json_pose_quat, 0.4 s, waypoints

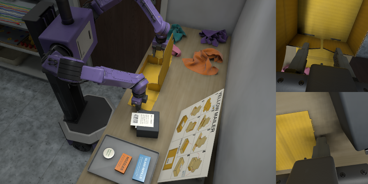R 499 -248 822, 0 0 -100, -13 -99 0, 0. L 550 149 880, 1 0 -100, -99 13 -1, 57. Base. Camera 634 -915 1766, -13 63 -76, 98 22 1
{"right": {"position": [0.499, -0.248, 0.822], "rotation": [0.001, 0.998, -0.064, 0.000], "gripper": 0.000}, "left": {"position": [0.550, 0.149, 0.880], "rotation": [0.002, -0.660, 0.751, -0.003], "gripper": 0.057}, "base": [0.000, 0.000, 0.000]}

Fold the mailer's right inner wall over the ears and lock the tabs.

{"right": {"position": [0.502, -0.240, 0.809]}, "left": {"position": [0.551, 0.151, 0.869], "rotation": [0.002, -0.660, 0.751, 0.001], "gripper": 0.058}, "base": [0.000, 0.000, -0.001]}
